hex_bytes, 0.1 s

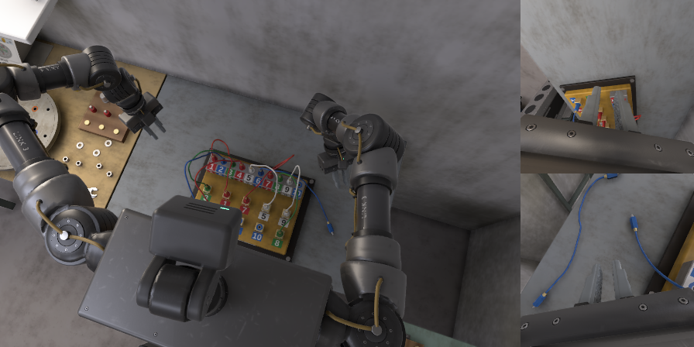R 208 1142 329, 21 81 -55, -93 0 -36, 17. L -354 1041 465, 23 95 -21, 69 0 73, 21. Base. Camera 1238, -4 95 30, 100 4 0

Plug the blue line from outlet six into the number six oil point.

8788A48A078F87B884D84800800800800800800CEF800800800
